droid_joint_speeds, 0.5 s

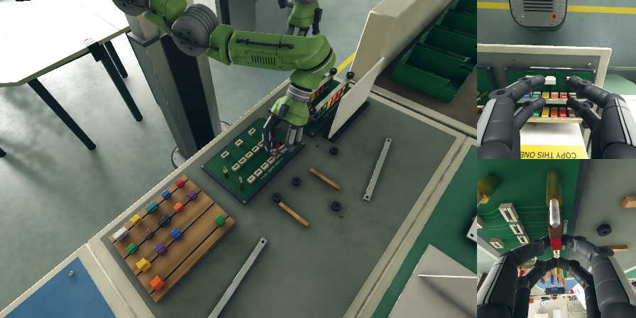R joints -21 17 30 47 103 129 151, 551 -148 921, 2 -53 -85, 100 -1 3, 7, tips 17 -11 146, 18 12 146, -18 5 144, -18 -5 144. L joints -8 -38 81 71 63 -151 -19, 406 150 1014, 0 0 -100, 0 100 0, 32, tips 18 24 147, 18 -24 147, -18 -24 147, -18 24 147. Torso joints 818. Base. Camera 799 -498 1492, -43 37 -82, 72 69 -7

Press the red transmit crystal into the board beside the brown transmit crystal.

[0.00, -0.07, 0.12, 0.04, -0.08, 0.12, -0.12, 1.00, 0.000, 0.004, -0.001, 0.002, -0.003, -0.003, 0.000, 0.000, -0.002, 0.000, 0.000, 0.000, 0.00, -0.02, 0.01, 0.02, 0.00, 0.00, 0.00, 0.75, 0.000, 0.000, 0.000, 0.000, 0.000, 0.000, 0.000, 0.000, 0.000, 0.000, 0.000, 0.000, 0.000, 0.000, 0.000, 0.000]
